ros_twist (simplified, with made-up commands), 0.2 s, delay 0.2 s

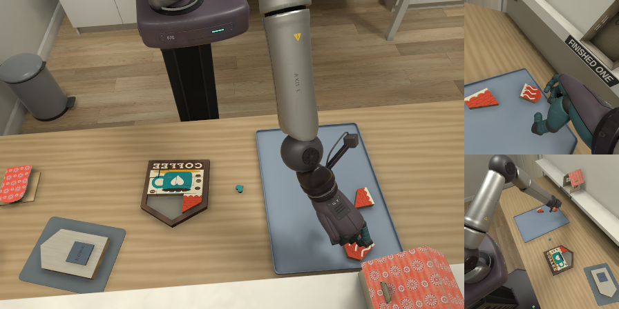R 652 270 70, -1 16 -99, 91 40 5, 32, tips 15 15 108, 16 79 109, 6 44 74, -10 40 66, -21 39 59. Base. Camera 856 9 750, -55 7 -83, 19 98 -4

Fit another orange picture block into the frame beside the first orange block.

twist: {linear: {x: 0.016, y: 0.022, z: -0.065}, angular: {x: -0.02, y: 0.00, z: 0.05}}
gripper: {position: 0.032}
thumb: {thumb_x: 0.000, thumb_y: 0.000, thumb_z: 0.000}
index: {index_x: 0.000, index_y: 0.000, index_z: 0.000}
middle: {middle_x: 0.000, middle_y: 0.000, middle_z: 0.000}
ring: {ring_x: 0.000, ring_y: 0.000, ring_z: 0.000}
little: {little_x: 0.000, little_y: 0.000, little_z: 0.000}
cmd_vel: {linear: {x: 0.000, y: 0.000}, angular: {z: 0.00}}
